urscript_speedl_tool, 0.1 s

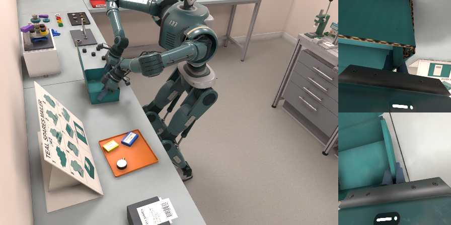R -297 875 1358, -47 87 -16, -32 0 95, 8. L -279 874 1137, -57 79 -23, 29 -7 -96, 10. Base. Camera 915, 5 64 77, 100 -8 0

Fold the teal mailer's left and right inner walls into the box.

speedl(in_tool([0.000, 0.000, 0.000, 0.00, 0.00, 0.00]), a=5) # right
rq_move(245) # right
speedl(in_tool([-0.006, 0.003, 0.004, 0.22, 0.07, -0.20]), a=5) # left
rq_move(243) # left
set_base([0.000, 0.000, 0.00])
